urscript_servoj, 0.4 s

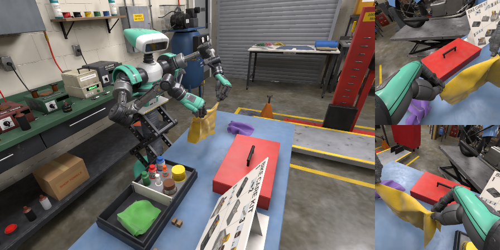R joints 68 47 -27 88 74 -84 24, 600 -250 249, -5 40 -92, 99 14 0, 0, tips 14 38 126, 22 50 126, 7 50 125, -10 43 56, -22 42 51. L joints 123 25 -106 86 93 -47 65, 599 -45 248, -6 -40 -91, -99 15 0, 0, tips 15 -43 124, 24 -46 124, 6 -43 123, -10 -42 56, -22 -42 51. Torso joints 225. Base. Camera 1037 -955 663, -51 70 -49, 82 56 -5
servoj([1.1852, 0.8247, -0.4694, 1.5408, 1.2862, -1.4699, 0.4136]) # right
rq_move(255) # right
set_thumb([0.014, 0.038, 0.126]) # right
set_index([0.022, 0.050, 0.126]) # right
set_middle([0.007, 0.050, 0.125]) # right
set_ring([-0.010, 0.043, 0.056]) # right
set_little([-0.022, 0.042, 0.051]) # right
servoj([2.1470, 0.4446, -1.8559, 1.5054, 1.6290, -0.8185, 1.1280]) # left
rq_move(255) # left
set_thumb([0.015, -0.043, 0.124]) # left
set_index([0.024, -0.046, 0.124]) # left
set_middle([0.006, -0.043, 0.123]) # left
set_ring([-0.010, -0.042, 0.056]) # left
set_little([-0.022, -0.042, 0.051]) # left
set_torso([0.225])
set_base([0.000, 0.000, 0.0000])

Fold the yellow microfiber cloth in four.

servoj([1.1162, 0.8297, -0.4887, 1.5085, 1.2802, -1.3804, 0.3601]) # right
set_thumb([0.018, 0.071, 0.111]) # right
set_index([0.019, 0.035, 0.119]) # right
set_middle([0.005, 0.037, 0.118]) # right
set_little([-0.021, 0.042, 0.051]) # right
servoj([2.0783, 0.4121, -1.8903, 1.4722, 1.5690, -0.7498, 1.1504]) # left
set_thumb([0.018, -0.069, 0.111]) # left
set_index([0.019, -0.035, 0.119]) # left
set_middle([0.004, -0.034, 0.117]) # left
set_ring([-0.010, -0.043, 0.056]) # left
set_little([-0.021, -0.041, 0.051]) # left
set_torso([0.226])
set_base([0.000, 0.000, 0.0001])
